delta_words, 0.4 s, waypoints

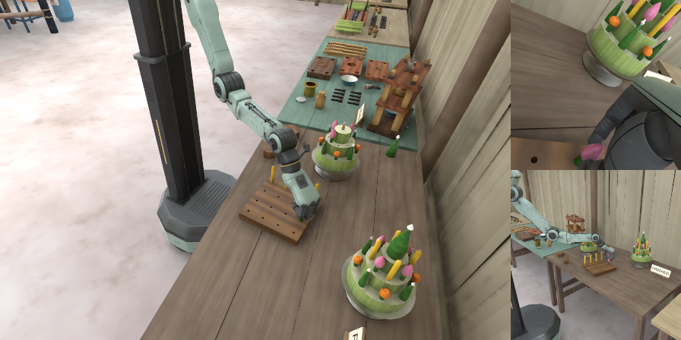R 181 767 656, 0 100 0, 53 0 -85, 9, tips 20 36 149, 21 74 151, 8 52 89, -13 48 79. Base. Camera 847, 2 66 75, 100 -2 0

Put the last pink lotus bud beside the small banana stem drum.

R right 0 close 9t500506498i501494497m500500496r500500496 B500500500
